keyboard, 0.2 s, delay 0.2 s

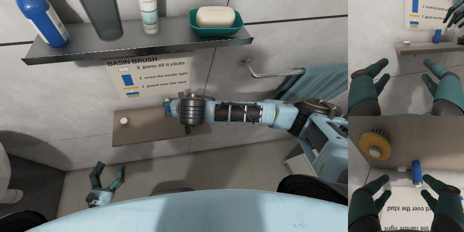R 17 495 343, -13 78 62, -97 2 -23, 66, tips 19 -41 131, 19 41 131, -19 41 131, -19 -41 131. L -256 626 130, 12 0 99, 99 0 -12, 70, tips 19 43 131, 19 -43 132, -19 -43 132, -19 43 132. Base. Camera 1503, 0 86 51, 100 0 0

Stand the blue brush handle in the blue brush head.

R> a12 w3 i2 e1 j1 x1
